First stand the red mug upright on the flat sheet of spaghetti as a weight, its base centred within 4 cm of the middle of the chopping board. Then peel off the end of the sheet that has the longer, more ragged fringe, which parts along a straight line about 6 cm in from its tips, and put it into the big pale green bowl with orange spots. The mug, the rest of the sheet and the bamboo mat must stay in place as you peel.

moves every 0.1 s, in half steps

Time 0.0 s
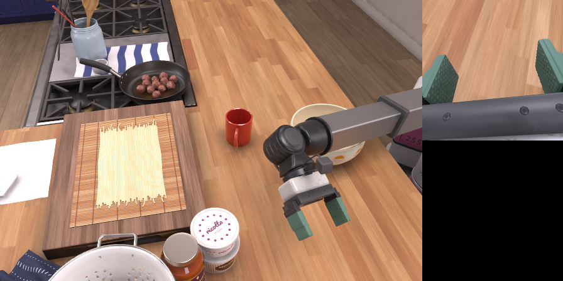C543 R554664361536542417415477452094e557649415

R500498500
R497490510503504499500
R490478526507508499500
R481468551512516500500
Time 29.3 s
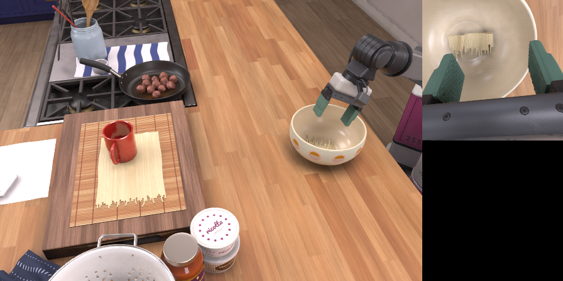C543 R577662449461590481409460497078e616629468

R521436470
R517452477
R510474485
hold
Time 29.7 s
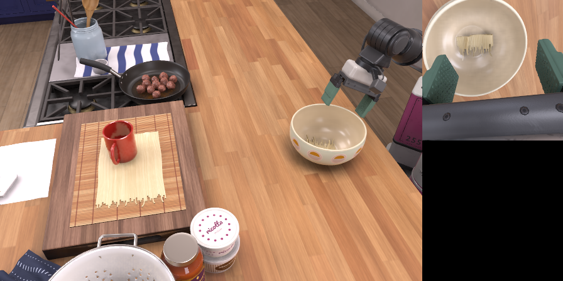C543 R580652444461590481409459497094e618620464

hold
R500498500
hold
hold
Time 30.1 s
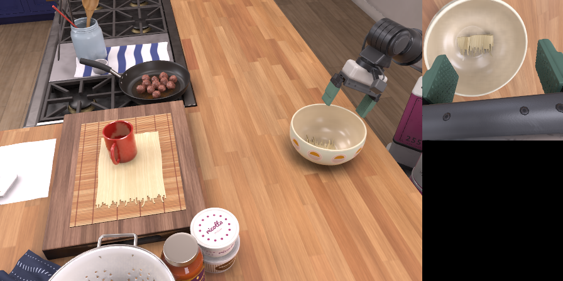C543 R580652444461590481409460497094e618620464

hold
hold
hold
hold
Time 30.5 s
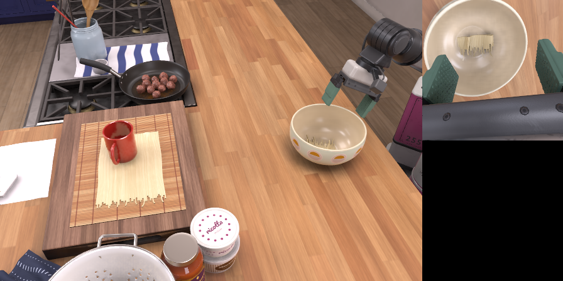C543 R580652444461590481409460497094e618620464

done
